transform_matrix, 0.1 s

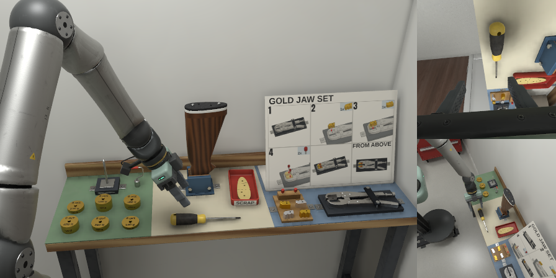R 443 -300 135, 0 -50 -87, 100 -1 0, 70. Camera -435 -286 821, 86 -8 -51, -10 -100 -1
matrix: 0.008 1.000 -0.001 0.443 0.868 -0.008 -0.497 -0.300 -0.497 0.003 -0.868 0.135; gripper: 0.070

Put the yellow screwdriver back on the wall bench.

done
